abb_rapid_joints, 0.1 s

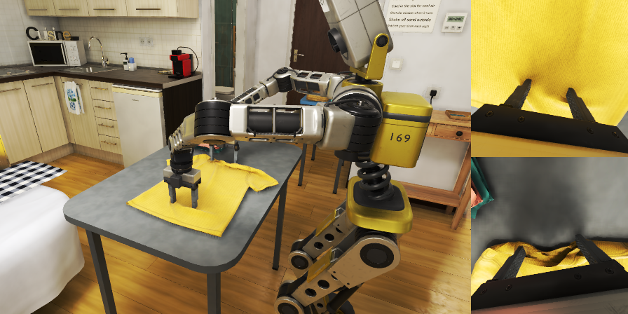R joints 91 28 -119 75 -81 62 -45, 521 -177 16, 1 1 -100, -100 2 -1, 99. L joints 94 25 -123 75 -77 60 -46, 519 168 15, 0 0 -100, -100 2 0, 70. Torso joints 381. Base. Camera 81 867 545, 32 -85 -41, -93 -36 2
T_ROB_R: MoveAbsJ [91.4,27.8,-119.0,74.8,-80.6,62.4,-44.6], vmax, fine, tool0;
T_ROB_R: g_MoveTo 99.5;
T_ROB_L: MoveAbsJ [93.6,25.3,-123.3,74.8,-77.2,60.3,-46.0], vmax, fine, tool0;
T_ROB_L: g_MoveTo 70.1;
Set_torso [380.7];
Set_base [0.0,0.0,0.0];

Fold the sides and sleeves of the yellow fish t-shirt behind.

T_ROB_R: MoveAbsJ [91.4,29.3,-119.3,74.8,-80.7,62.9,-45.7], vmax, fine, tool0;
T_ROB_L: MoveAbsJ [93.4,25.3,-123.5,74.6,-77.3,60.2,-45.9], vmax, fine, tool0;
T_ROB_L: g_MoveTo 70.2;
Set_base [-0.1,0.0,0.0];
